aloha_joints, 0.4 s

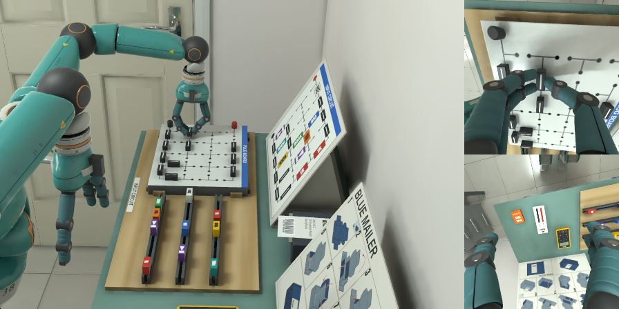R joints 148 71 -74 107 131 -107 -14, 372 -146 305, 0 0 -100, 0 100 0, 126, tips 0 -75 146, 12 74 147, -12 74 147. L joints 102 117 -87 86 -71 87 -1, 376 612 70, -7 -2 -100, 99 14 -7, 8, tips 0 12 144, 12 -13 146, -12 -13 146. Torso joints 390. Base. Camera 730 -906 931, -13 84 -52, 99 16 2
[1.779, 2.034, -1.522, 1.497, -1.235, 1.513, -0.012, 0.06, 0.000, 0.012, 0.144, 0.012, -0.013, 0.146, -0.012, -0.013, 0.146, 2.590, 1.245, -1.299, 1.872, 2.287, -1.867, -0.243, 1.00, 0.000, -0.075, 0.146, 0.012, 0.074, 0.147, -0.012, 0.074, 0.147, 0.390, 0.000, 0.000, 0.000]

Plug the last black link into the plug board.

[1.743, 2.022, -1.556, 1.503, -1.223, 1.444, -0.019, 0.00, 0.000, -0.014, 0.130, 0.012, 0.007, 0.137, -0.012, 0.007, 0.136, 2.590, 1.239, -1.301, 1.866, 2.285, -1.868, -0.243, 1.00, 0.000, -0.075, 0.146, 0.012, 0.074, 0.147, -0.012, 0.074, 0.147, 0.390, 0.000, 0.000, 0.000]
